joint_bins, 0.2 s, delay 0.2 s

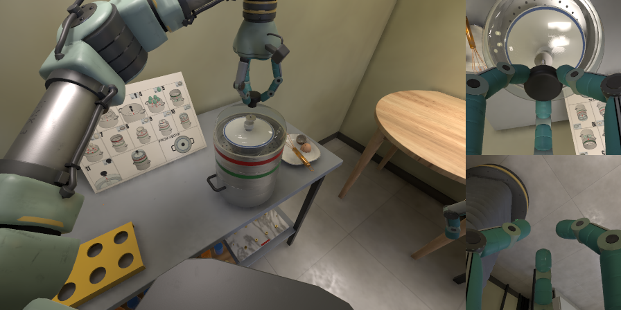R joints 127 71 -113 128 -111 114 -52, 349 -346 217, 0 0 -100, -36 -93 0, 30, tips 0 -23 146, 20 12 146, -20 12 146. L joints 108 15 -79 71 -134 143 157, 542 78 339, -1 0 -100, -90 43 1, 31, tips 0 23 146, 20 -12 146, -22 -12 146. Torso joints 381. Base. Head 14 44. Camera 105 17 570, 69 17 -70, 24 -97 0

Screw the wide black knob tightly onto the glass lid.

128 128 128 128 128 128 128 55 128 128 128 128 128 128 128 128 128 124 129 129 132 127 126 132 29 128 128 128 128 128 128 128 128 128 128 128 128 128 128 128
